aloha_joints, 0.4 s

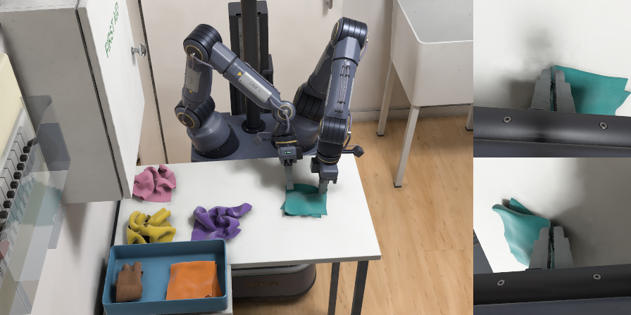R joints -56 35 -2 107 -58 45 3, 417 89 900, 58 3 -81, -81 2 -58, 4. L joints -14 19 -7 102 -14 62 -76, 435 184 896, 0 -9 -100, 100 0 0, 4. Torso joints 396. Base. Camera 1709 -53 2169, -75 -1 -66, 3 100 -5
[-0.250, 0.328, -0.125, 1.775, -0.244, 1.083, -1.326, 0.03, -0.972, 0.611, -0.036, 1.871, -1.017, 0.782, 0.059, 0.04, 0.396, 0.000, 0.000, 0.000]

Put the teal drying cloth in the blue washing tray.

[-0.261, 0.290, -0.122, 1.785, -0.254, 1.066, -1.315, 0.02, -0.915, 0.591, 0.008, 1.817, -0.923, 0.823, -0.063, 0.01, 0.395, 0.000, 0.000, 0.000]
